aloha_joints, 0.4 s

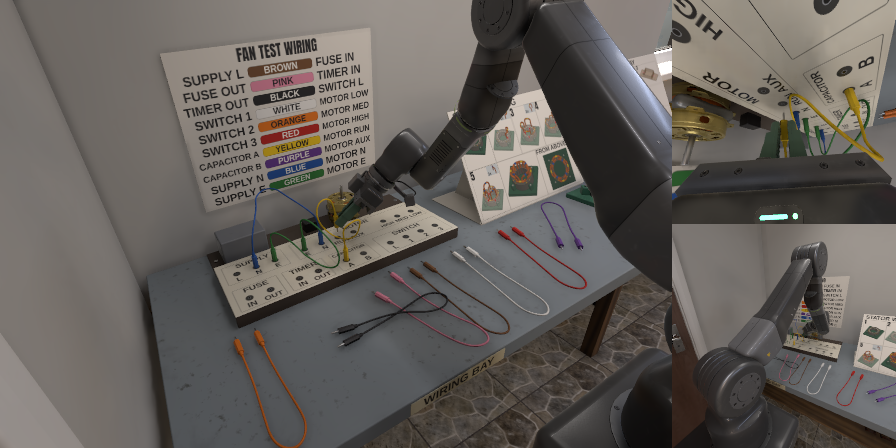R joints 8 60 78 -114 -45 62, 731 78 899, 34 60 -72, -87 50 0, 11. Torso joints 480. Base. Camera 29 431 1335, 78 -38 -49, -48 -88 -9
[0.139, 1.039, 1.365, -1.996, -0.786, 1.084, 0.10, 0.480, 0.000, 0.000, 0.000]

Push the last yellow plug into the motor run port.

[0.134, 1.049, 1.364, -1.984, -0.777, 1.074, 0.00, 0.480, 0.000, 0.000, 0.000]
